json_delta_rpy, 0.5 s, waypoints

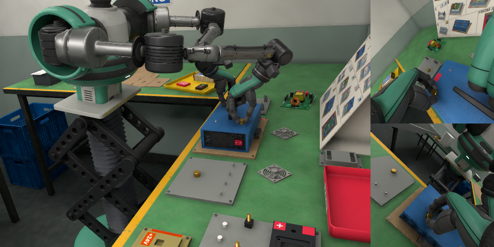R 494 -28 89, 0 1 -100, -99 -14 0, 9, tips 17 33 124, 24 57 126, 6 57 125, -10 43 56, -22 42 51. L 414 109 87, 0 1 -100, -45 -89 -1, 10, tips 14 -35 124, 24 -60 125, 6 -59 125, -10 -43 56, -22 -42 51. Base. Camera 670 -931 492, -34 85 -41, 94 34 -8

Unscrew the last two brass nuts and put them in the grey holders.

{"right": {"position": {"x": -0.8, "y": 1.2, "z": 1.6}, "rotation": {"roll": -0.6, "pitch": 0.0, "yaw": -7.5}, "grip": 0.17, "thumb": {"thumb_x": -0.3, "thumb_y": -4.0, "thumb_z": 0.4}, "index": {"index_x": -0.1, "index_y": 4.0, "index_z": 0.3}, "middle": {"middle_x": -0.9, "middle_y": 4.3, "middle_z": 0.2}, "ring": {"ring_x": -0.2, "ring_y": -0.2, "ring_z": -0.2}, "little": {"little_x": 0.5, "little_y": -0.4, "little_z": 0.8}}, "left": {"position": {"x": 0.2, "y": 0.1, "z": -0.3}, "rotation": {"roll": 0.2, "pitch": 0.1, "yaw": -7.7}, "grip": 0.18, "thumb": {"thumb_x": -0.5, "thumb_y": 4.4, "thumb_z": 0.3}, "index": {"index_x": 0.2, "index_y": -4.3, "index_z": 0.2}, "middle": {"middle_x": 0.5, "middle_y": -4.2, "middle_z": 0.4}, "ring": {"ring_x": -0.2, "ring_y": 0.3, "ring_z": 0.0}, "little": {"little_x": 0.7, "little_y": 0.8, "little_z": 0.5}}, "base": {"forward": -0.1, "left": 0.0, "turn_left": 0.0}}
